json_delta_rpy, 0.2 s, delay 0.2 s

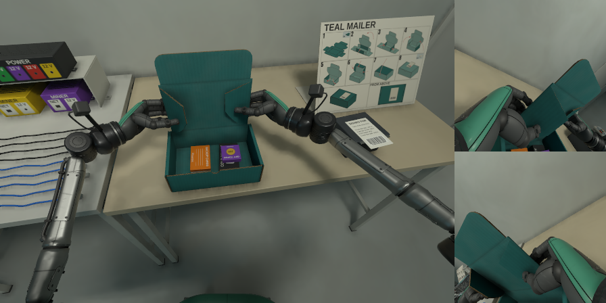R 597 -31 930, -3 99 -16, 100 4 6, 2, tips 15 34 123, 21 51 124, 5 51 124, -13 51 121, -28 51 109. L 562 140 928, 12 -98 -18, -99 -11 -7, 29, tips 16 -23 123, 23 -67 125, 0 -67 125, -13 -66 121, -28 -66 110. Base. Head 0 42. Camera 141 0 1279, 64 0 -77, 0 -100 0

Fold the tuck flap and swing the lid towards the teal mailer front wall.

{"right": {"grip": 0.00}, "left": {"position": {"x": -2.5, "y": 25.9, "z": 0.5}, "grip": 0.67, "thumb": {"thumb_x": -0.1, "thumb_y": -7.4, "thumb_z": 0.9}, "index": {"index_x": 0.3, "index_y": 2.1, "index_z": 0.6}, "middle": {"middle_x": 0.2, "middle_y": 0.9, "middle_z": 1.0}, "ring": {"ring_x": -0.1, "ring_y": 1.1, "ring_z": 0.6}, "little": {"little_x": -0.1, "little_y": -2.7, "little_z": -0.2}}}
